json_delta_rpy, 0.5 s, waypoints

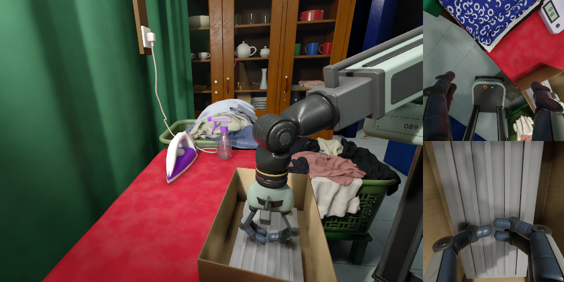R 472 -337 27, 0 0 -100, 56 -83 0, 2, tips 0 -11 130, 12 8 131, -12 8 131. L 669 -39 281, 0 0 -100, 0 -100 0, 126, tips 0 75 145, 12 -74 147, -12 -74 147. Camera 774 -126 386, -57 -75 -34, -79 61 -4

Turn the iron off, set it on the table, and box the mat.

{"right": {"position": {"x": -0.5, "y": 0.5, "z": -17.3}, "rotation": {"roll": 0.0, "pitch": -0.1, "yaw": 0.0}, "grip": 0.00, "thumb": {"thumb_x": 0.0, "thumb_y": 2.0, "thumb_z": -1.0}, "index": {"index_x": 0.0, "index_y": -2.0, "index_z": -1.1}, "middle": {"middle_x": 0.0, "middle_y": -1.0, "middle_z": -1.0}}, "left": {"position": {"x": 0.0, "y": -0.2, "z": 0.0}}}
